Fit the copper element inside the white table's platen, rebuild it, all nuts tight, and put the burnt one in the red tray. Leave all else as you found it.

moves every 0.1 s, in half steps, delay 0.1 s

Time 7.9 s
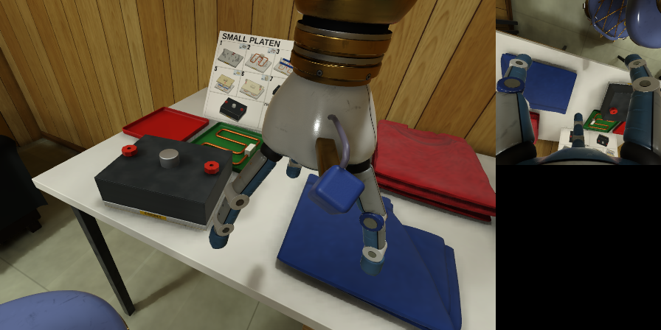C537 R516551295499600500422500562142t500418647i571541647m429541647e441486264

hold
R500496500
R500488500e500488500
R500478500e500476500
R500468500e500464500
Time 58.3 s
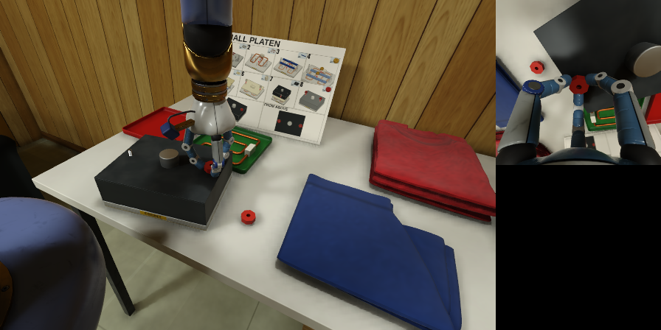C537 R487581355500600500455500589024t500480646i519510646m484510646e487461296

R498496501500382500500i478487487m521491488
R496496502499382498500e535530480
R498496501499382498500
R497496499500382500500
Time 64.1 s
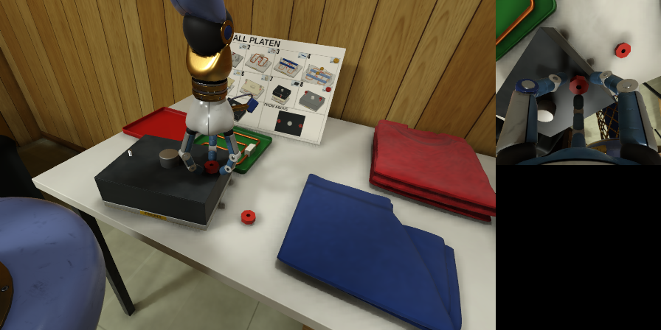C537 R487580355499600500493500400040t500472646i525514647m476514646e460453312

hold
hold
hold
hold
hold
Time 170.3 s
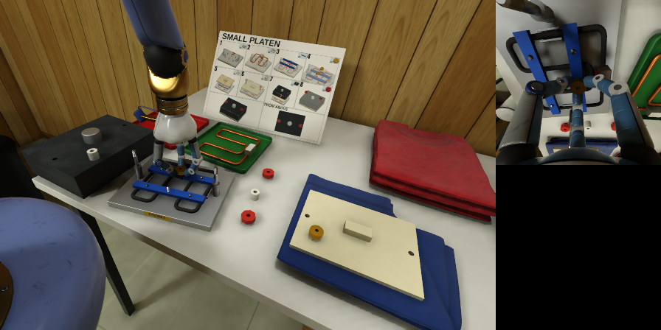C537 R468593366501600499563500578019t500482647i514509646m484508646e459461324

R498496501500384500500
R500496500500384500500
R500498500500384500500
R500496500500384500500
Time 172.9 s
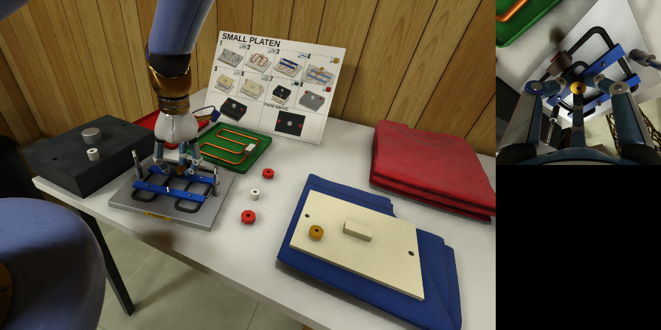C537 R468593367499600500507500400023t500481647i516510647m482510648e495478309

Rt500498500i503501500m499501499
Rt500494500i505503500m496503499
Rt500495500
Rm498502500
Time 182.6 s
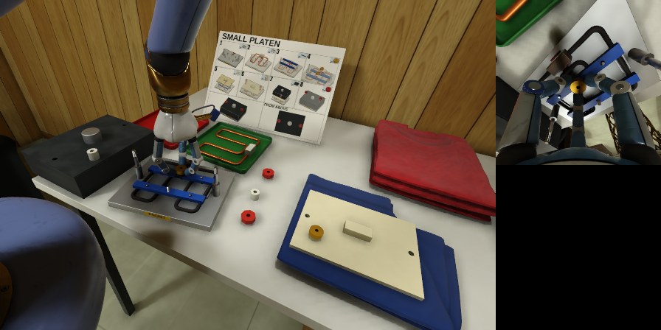C537 R468592366500600500507500400025t500480646i517511646m481510647e494477309

Rm497502500
Rt500498500
R500498500500508500500
R500496500500546500500
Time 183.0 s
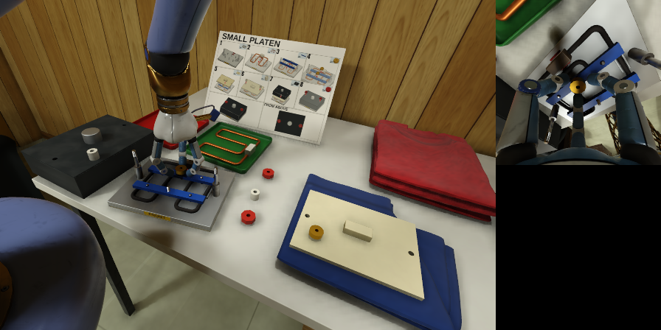C537 R468592366500600500507500400033t500476646i521512646m478512646e494477309

R500496500500588500500i501500500e482480505
R500498500501610502500
R500498500501612502500
R500498500500612500500
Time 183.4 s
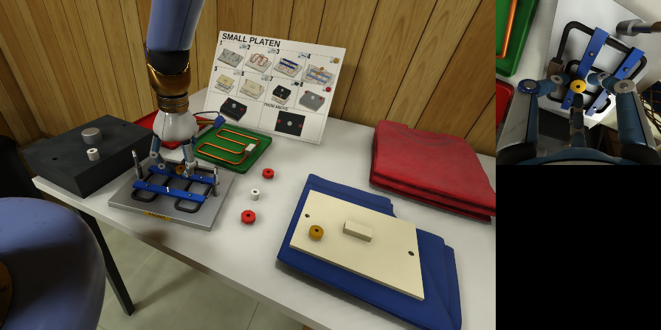C537 R468592366499600500454500411034t500475646i522512647m478512646e491474310

R498498501500612500500
R500500500500612500500
R500500500500612500500
R500498500500614500500e468482512
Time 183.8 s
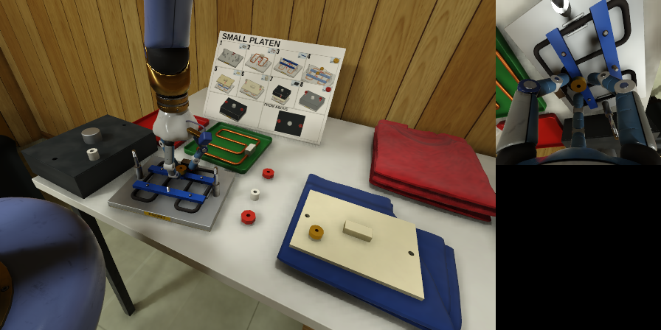C537 R468592366500600500403500475034t500475646i522512647m478512646e483468313

R500498500500612500500
R499500498501612502500
R500500500501612502500
R500498500500612500500
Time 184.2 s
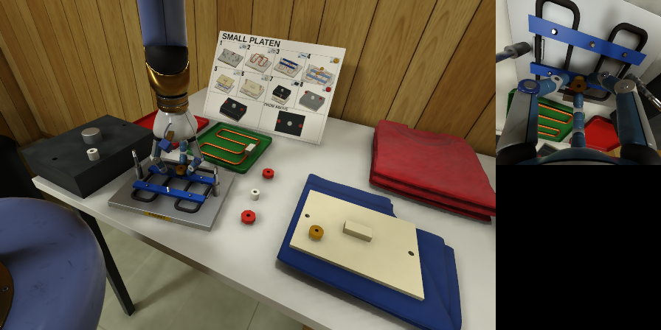C537 R468592366500600501423499564034t500475646i522512647m478512646e474464317

R500498500500612500500
R499500498500612500500
R500500500501612502500
R500500500501612502500
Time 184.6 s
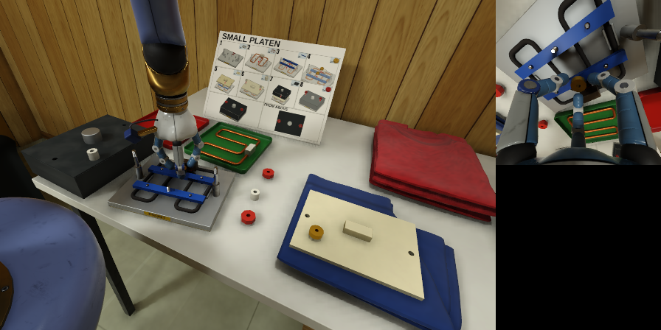C537 R468592366501600500486500599034t500475646i522512647m478512646e467462320

R500498500500612500500
R500498500500612500500
R500500500500612500500
R500500500501612502500
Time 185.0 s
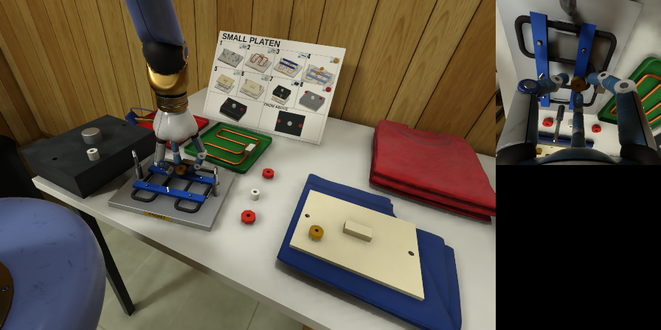C537 R468592366501600500573500569034t500475646i522512647m478512646e457460323

R500500500501610502500
R500500500500610500500
R500500500500612500500e470502511
R500500500500612500500
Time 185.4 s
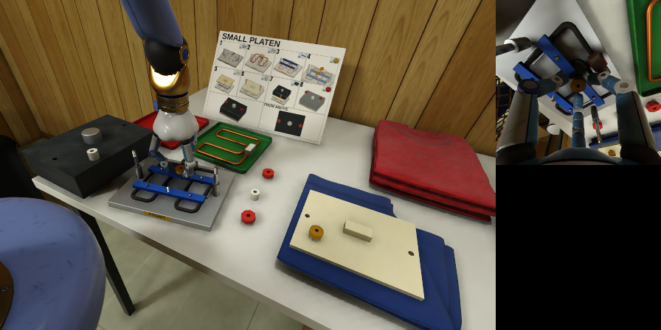C537 R468592366500600500600500503034t500475646i522512647m478512646e452460325

R499500498500612500500
R499502498500612500500
R500504500500604500500
R500502500500564500500
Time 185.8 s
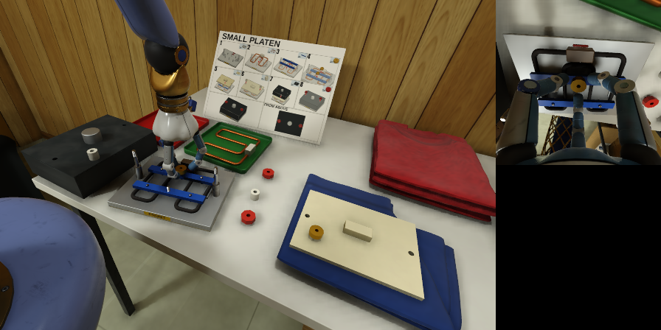C537 R468592366500600500568500427034t500475646i522512647m478513646e445461328

R500500500500522500500
hold
hold
hold
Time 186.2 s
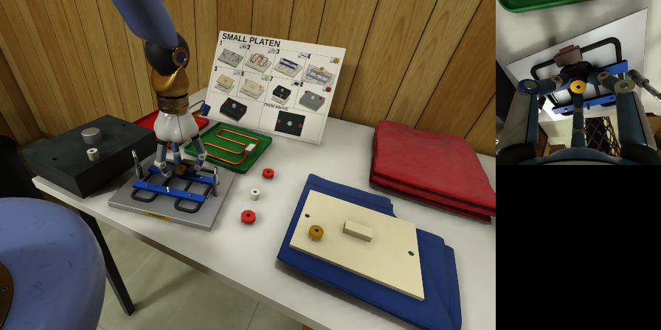C537 R468592366500600500544500410034t500475646i522512647m478512646e442462329

Rt500502500i497499500m502499500
R500500500500500500500t500504500i496498500m504498500
Rt500504500i496498500
Rt500504500i496498500m504498500
Rt500504500i496498500m504498500
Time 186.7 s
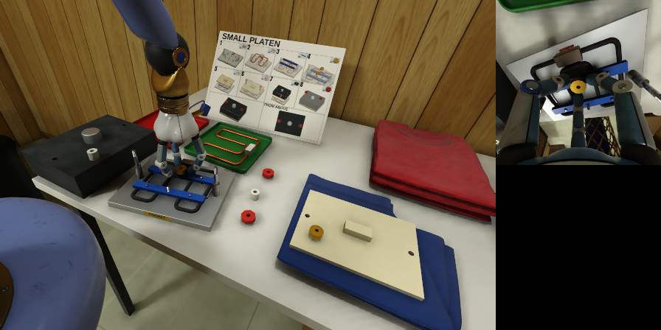C537 R468592366500600500544500410028t500478646i519511647m481511647e442462329

Rt500504500i496498500m504498500
Rt500499500i499500500m504497500
Rt500503499i496497498m504498498
Rt500509496i488493494m511494494
Rt500512495i485492492m513493492
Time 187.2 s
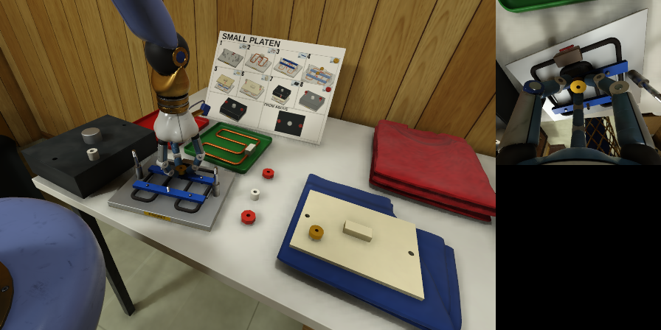C537 R468592366500600500545500410022t500481647i517509647m484509647e442462329

R500500500500492500500
R500500500500454500500i487493493
R500498500500412500500
R499498498500392500500i486492493m513492493
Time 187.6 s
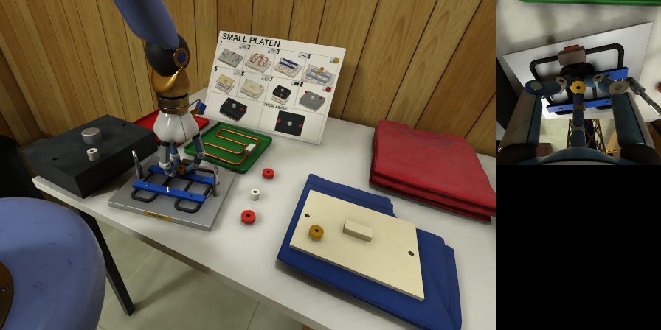C537 R468593366500600500564500423019t500482646i515509646m485509646e443462329

R501498497500388500500t500512494i485491491m515491491
R502498499500386500500t500513494i483490490m517490490
R502498499500386500500t500514493i482490489m518490489
R502498499500388500500m518490490e539498484
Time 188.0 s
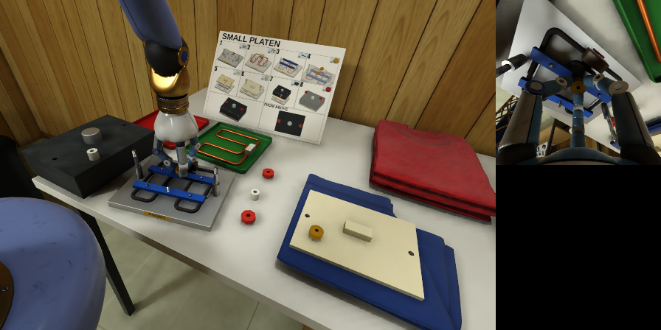C537 R468593366500600499600500497019t500482646i515508646m485508646e450461326

R502498499500388500500
R502498499500388500500
R502498499499388498500
R502498499499388498500
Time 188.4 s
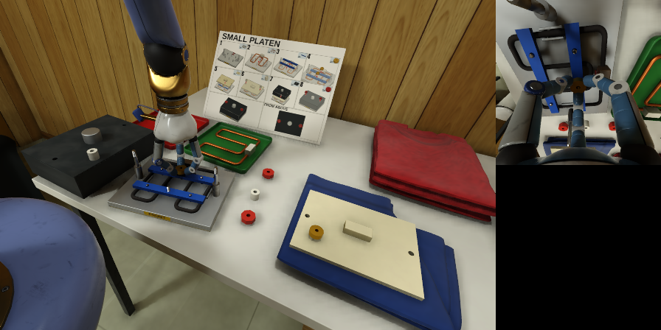C537 R468593366500600500569500572019t500482646i515508646m485508646e458461323

R502498499500388500500
R503498501500388500500e545506483
R503498501500388500500
R503498501500388500500
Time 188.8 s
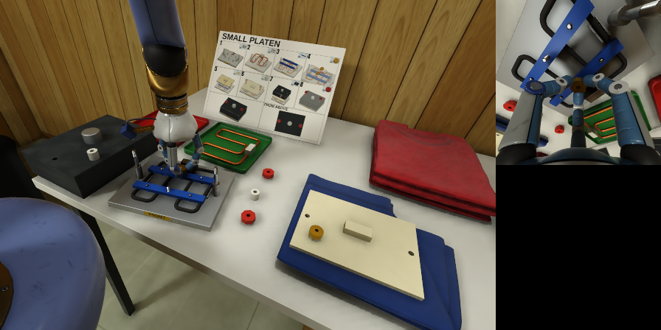C537 R468593366501600500492500600019t500482646i516508646m485509646e466462321

R503498501500390500500
R503498501500388500500
R503498501499388498500i481492490
R501498502499388498500
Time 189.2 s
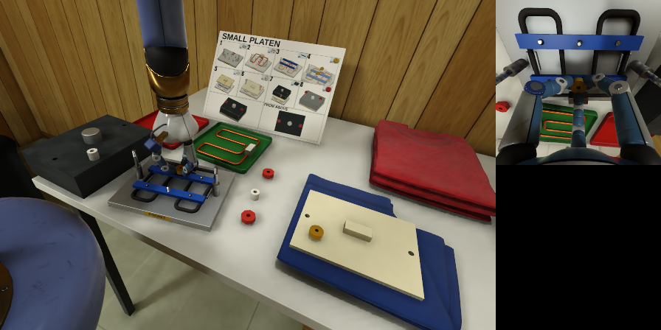C537 R468593366500600500420500561019t500483646i516508646m485509646e474464317

R501498502500388500500
R501498502500388500500
R500500500500388500500
R500500500500388500500e541526483
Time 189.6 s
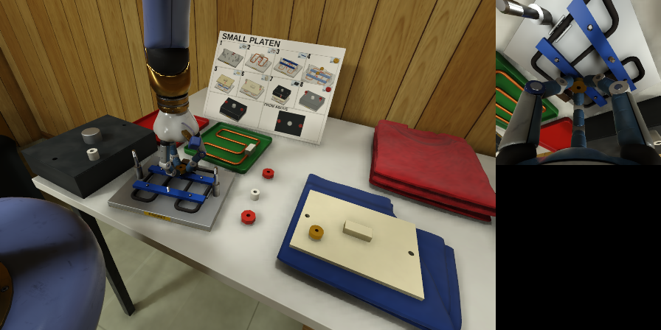C537 R468592366500600500402500481019t500483646i515509646m485509646e482468314

R500500500500388500500
R500500500500388500500
R500500500499388498500
R500498500499388498500
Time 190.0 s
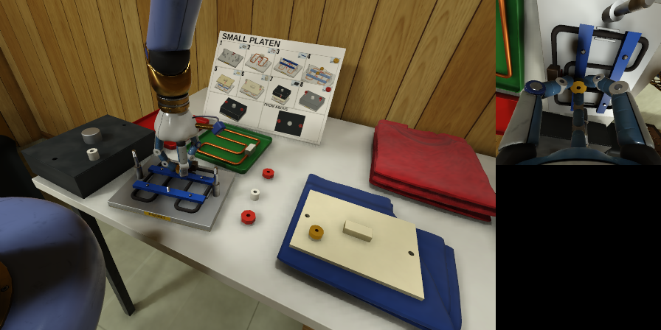C537 R468592366499600500449500414019t500483646i515509646m485509646e490473311

R499496498500396500500e528524485
R499492498500434500500
R500492500
Rt500511495i484493492m515490491
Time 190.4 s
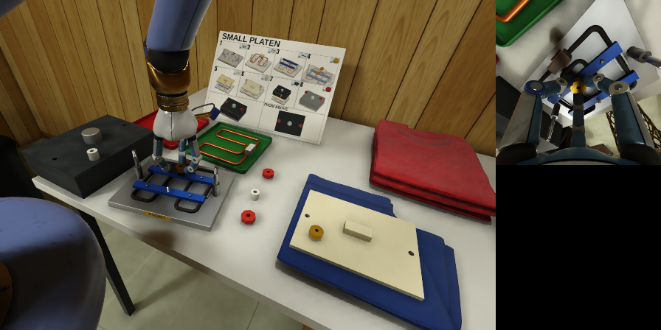C537 R468591366500600500507500400019t500483646i515509646m485509646e495477309

R500498500t500509496i487494494m512492493
hold
Rm513492493
Rt500509496
hold
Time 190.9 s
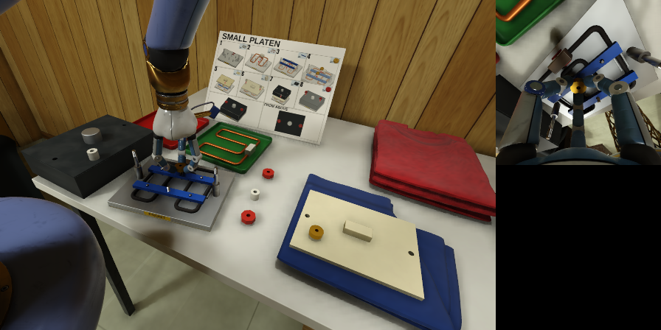C537 R468591366500600500506500400019t500483646i515509646m484509646e495477308

R500496500
R500484500500504500500
R496472502500514500500
R480458510501548502500
R464450521501582502500
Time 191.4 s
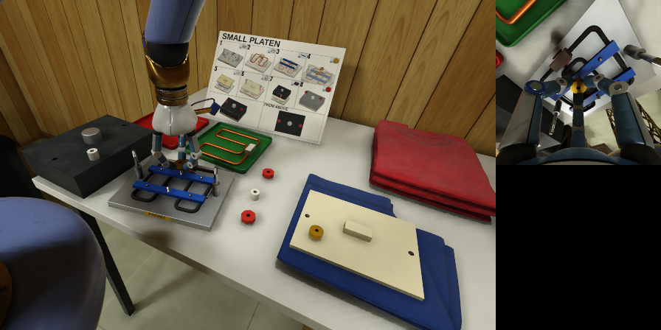C537 R467588367500600500502500400019t500482646i515509646m484509646e494475307

R445464533500602500500i486493493m514492492
R430482543500610500500t500511495i485492492m516491491
R423494547501612502500t500513494i483491490m518490489e434490555
R423498547501612502500i482491490m519489489e436496554
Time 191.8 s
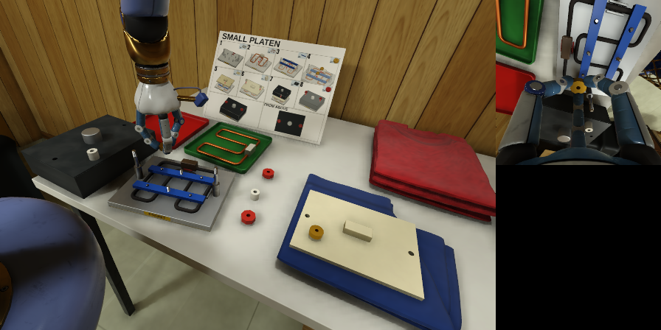C537 R456580373500600500437500423019t500483646i515509646m484509646e482467314

R423498547501612502500
R423500547501612502500
R427504545501610502500
R435510540500600500500
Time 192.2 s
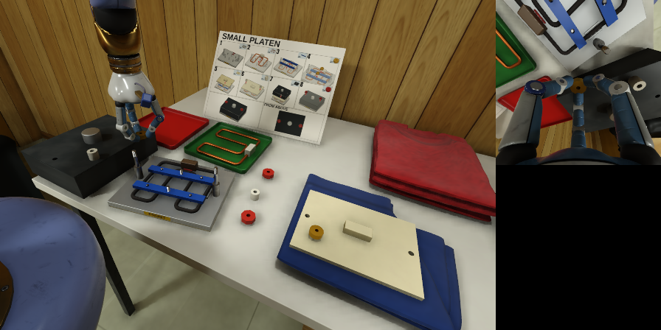C537 R440580383500600500400500495019t500483646i515509646m484509646e467467325

R459522526500564500500
R484528508502526499500
R498520501503506501500
Rt500511495i485493492m516491491
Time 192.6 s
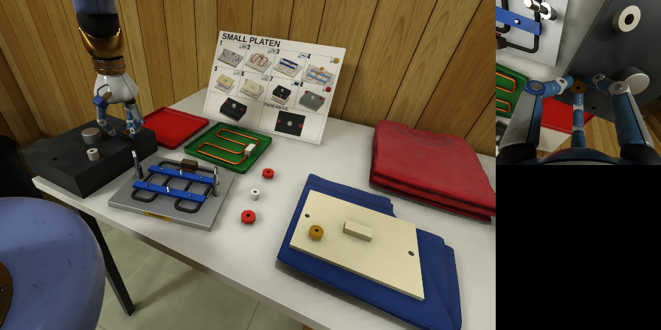C537 R431585389500600500410500544019t500483646i515509646m484509646e457469332

Rt500509496i488495494m513493493
hold
R502500499500500500500t500507497i490496496m510494495
Rt500502499i497498499m504498499
R500498500t500499500i501500500m500499500
Rt500499500m499500500
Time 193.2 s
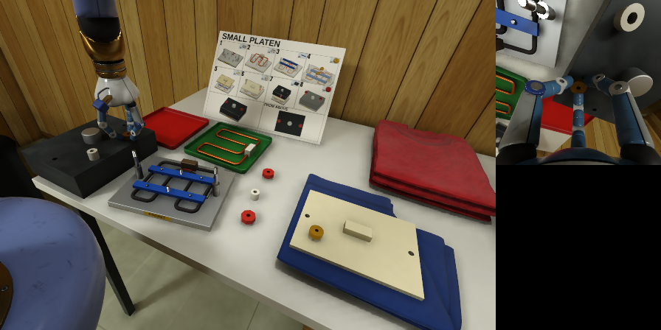C537 R431585389500600501410500544020t500482646i515509646m484509646e457469332

Rt500498500i501501500m499501500
Rt500498500i502501500m498501500
Rt500494500i506503500m495503500
hold
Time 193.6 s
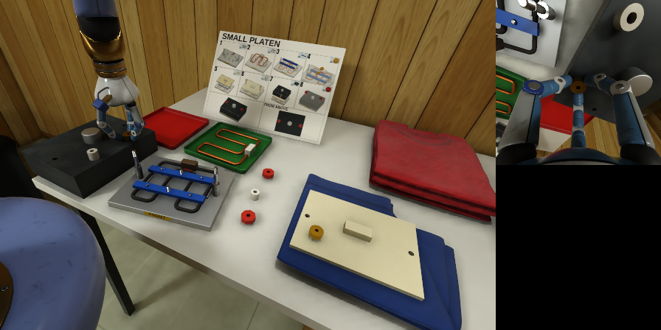C537 R431585389500600501410500544024t500480646i517510647m482510647e457469332

Ri504503500
Rt500498500
Ri501501500m499501500
R500498500
R500482500
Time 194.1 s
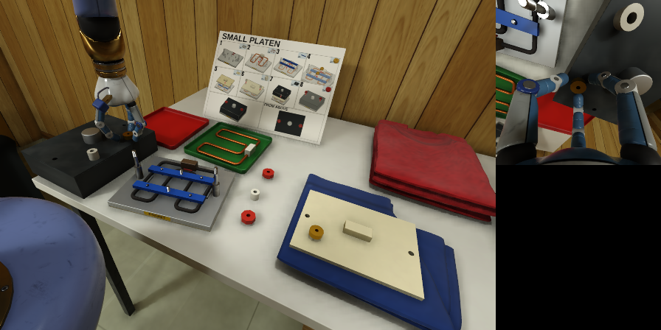C537 R431585389500600501410500544036t500474646i522513647m478513647e457469332

R501466497
R510460488
R518464482
R526476473
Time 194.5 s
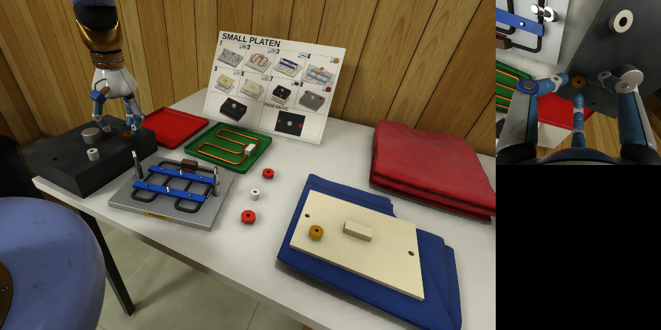C537 R431580388500600501410500544037t500474646i523513647m477513647e457466329

R533490465
R530498466
R523500475
R511500487
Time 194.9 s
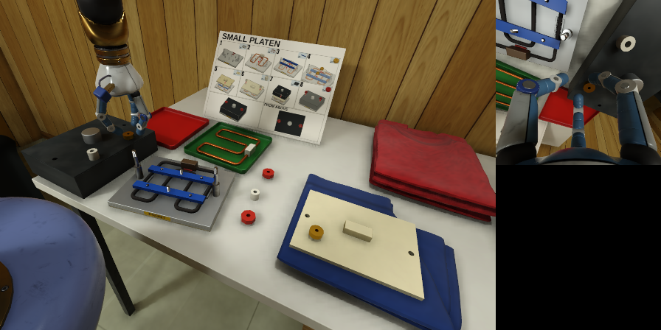C537 R438576381500600501410499544037t500474646i523513647m477513647e461460322

R504500495
hold
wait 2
Rt500492503i507504502m493504502
Rt500474506i523513505m478513505
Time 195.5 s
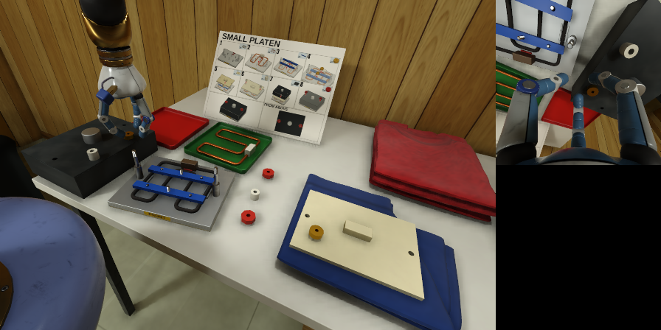C537 R439576380500600501410500544037t500474646i523513647m477513647e461460321

Rt500460504i538522503m462522503
Rt500456498i540523498m460523498
Rt500469495i529516495m471517495
Rt500482495
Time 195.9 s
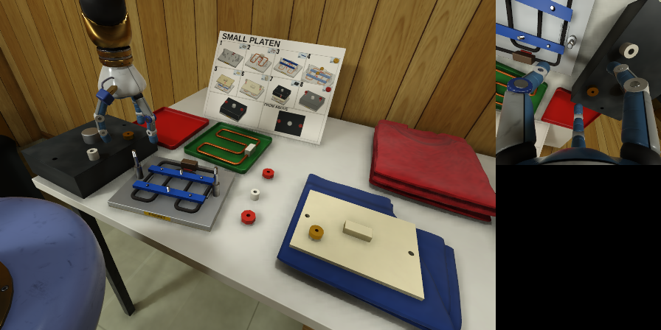C537 R439576380500600501410500544114t500435651i556533651m444532651e461460322

hold
Rm498501499
hold
R502496499500502500500t500506500i498499499m502499499
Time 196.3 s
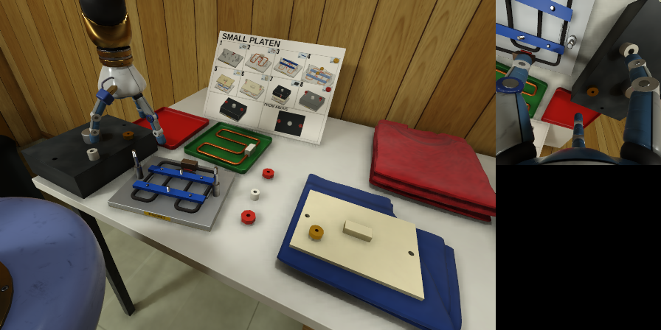C537 R439576380500600501410500544142t500418647i571541647m429541647e461460322

R509486491500512500500t500514501i493496500m507496500
R520476478500524500500t500513500i490495500m510494500
R540480456500550500500t500509500i490495500m510494500
R562492436500572500500t500505499i490495499m509495499e503466449
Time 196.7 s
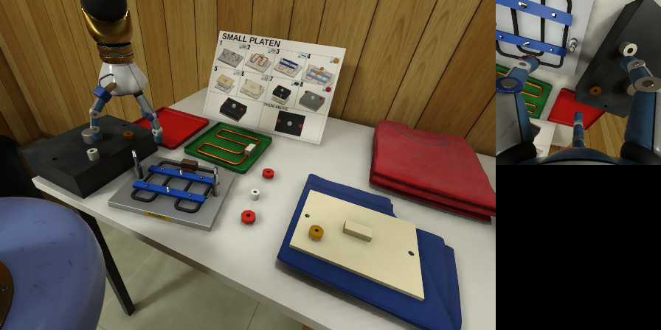C537 R441574378500600501415500552130t500429647i564537647m436537647e461457318

R571498425498584501500t500504500i491495500m509495500
R572502422498588501500t500505500i490494500m509494500
R567520429500588500500t500506500i490494500m510494500
R558544438500586500500t500507500i490494500m510494500
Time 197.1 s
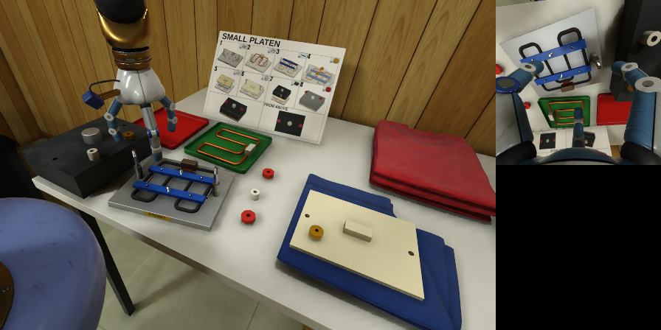C537 R457573361500600501466499594105t500437647i551530647m448530647e460449306

R540564459498580501500t500508500i490494500m510495500
R521572480498568501500t500508500i490494497m510494498
R507560492500542500500t500508500i490494494m510494494
R501542497502516499500t500508500i490494490m510494490
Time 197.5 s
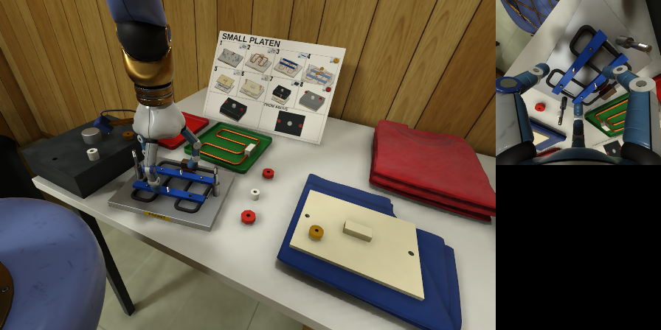C537 R464585353500600500517500599084t500445647i541523646m459524646e462453311

R499522498t500508500i489494489m511494488
R500508500499500498500t500511495i491495492m510495492
R500502500t500512490i497498495m504498495
R500500500500500500500t500512488i498499498m503498498
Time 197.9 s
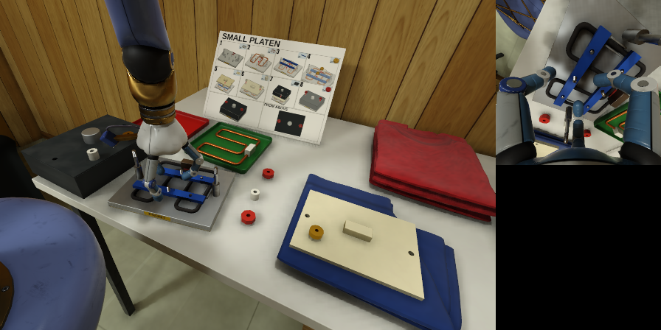C537 R465591353501600500524500597053t500458644i526515634m474515634e461456316

Rt500512490i498499499
Rt500507499i496498499m504498499
Rt500496503i499499500m501499500
Rt500498500
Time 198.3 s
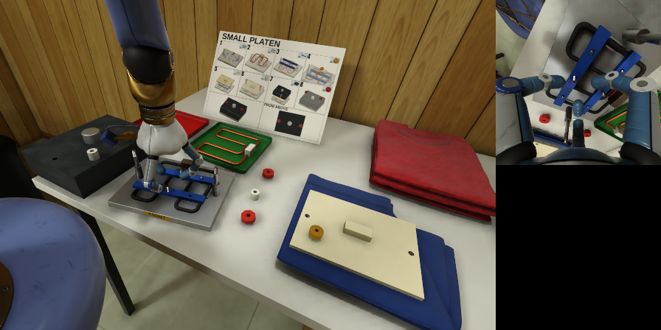C537 R465591353500600500524500597041t500471634i525514632m476514632e462456316

R500500500t500501496
Rt500505496
R500504500t500500499i499499500m501500500
R500518500t500503498i494497497m506497497
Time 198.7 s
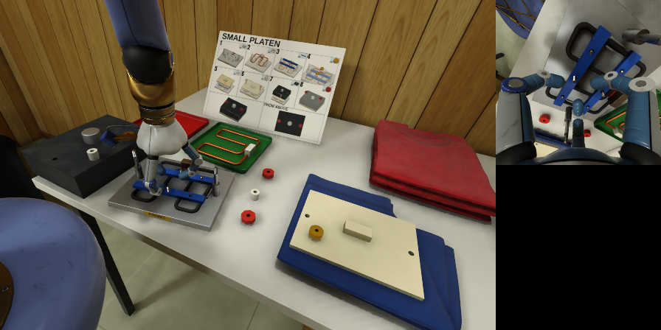C537 R465592353500600500524500597041t500470633i524514632m476513632e461456316

R498534501500502500500t500502500i500501500m500501500
R498538501t500502500i501501501
R498532501
R500518500m498501501
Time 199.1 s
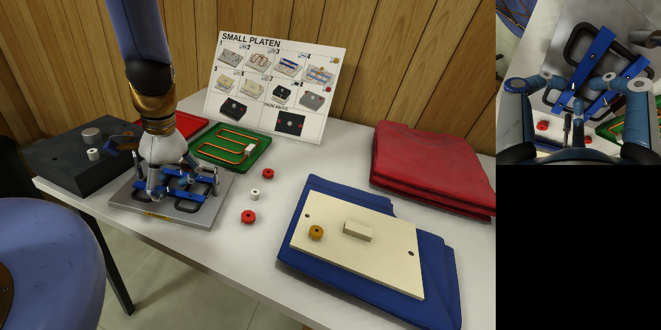C537 R464598353500600500525500597037t500472633i523513632m478513632e462460320

hold
hold
Rt500503500i499499501m502498501
Rt500506500i497498501m504497501
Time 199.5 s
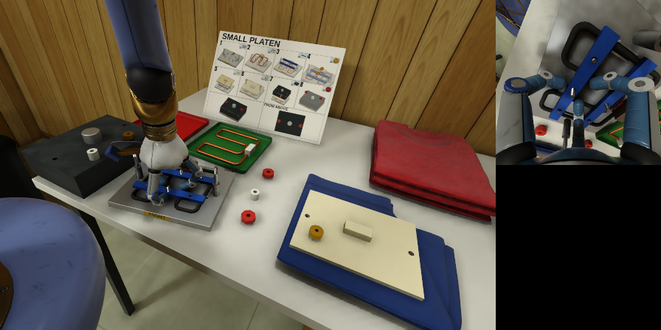C537 R464600353500600500525500597039t500472633i523513632m476514632e462461322

Rm504497500
Rt500504500i496498501m504497500
Rt500498500i496498501m504497500
Ri496498500m504498500
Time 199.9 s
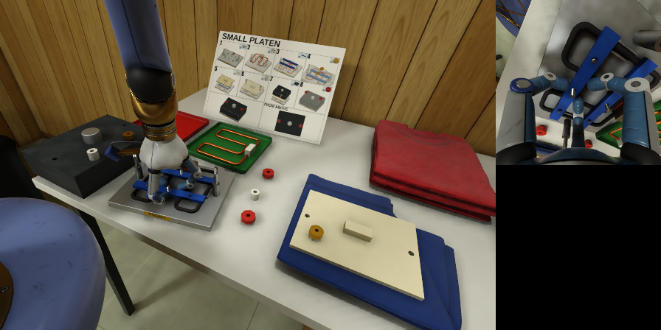C537 R464600353500600500525500597028t500477633i519511632m481510633e462461322

Ri496497500m505498500
Ri496497500m505498500
Ri496497500m504497500
Ri496498500m504497500
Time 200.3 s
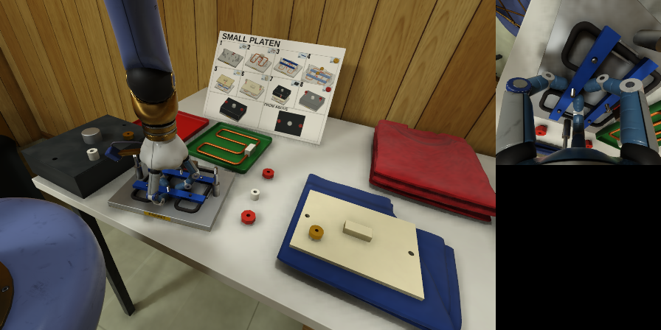C537 R464600353500600500525500597023t500475633i515508633m486508633e462461322

Ri495498500m505497500
Ri495497500
Ri495497500m505497500
Ri501500499m505496499
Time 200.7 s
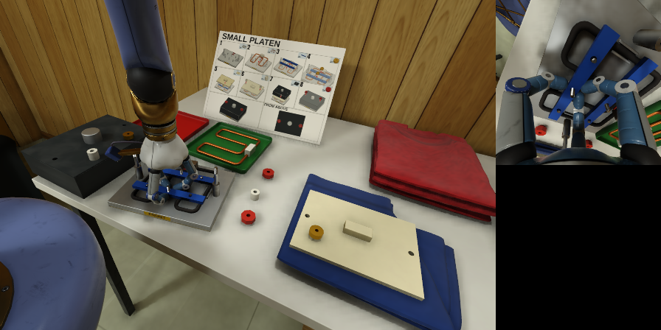C537 R464600353500600500525500597017t500474633i510506633m490506634e462461322

Rm505496499
Rt500505499i498498498m502498498
Rt500507498i494496497m504496496
Rt500508496i491494495m506495493
Rt500508496m507494493
